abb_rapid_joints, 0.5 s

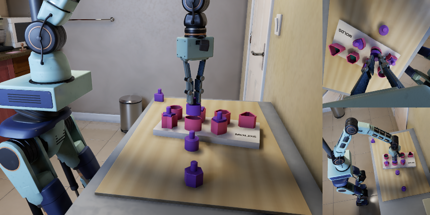R joints -12 30 -19 101 12 51 41, 526 -19 998, 1 0 -100, -79 -61 -1, 14. Torso joints 400. Base. Camera 592 -857 1251, -19 93 -33, 98 20 -1
MoveAbsJ [-12.1,29.6,-18.5,101.0,11.6,50.8,41.0], vmax, fine, tool0;
g_MoveTo 14.3;
Set_torso [399.7];
Set_base [0.0,0.0,0.0];

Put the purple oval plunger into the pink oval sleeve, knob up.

MoveAbsJ [-11.1,31.3,-17.9,100.7,12.4,50.0,39.6], vmax, fine, tool0;
g_MoveTo 0.5;
Set_base [-0.1,0.0,0.0];
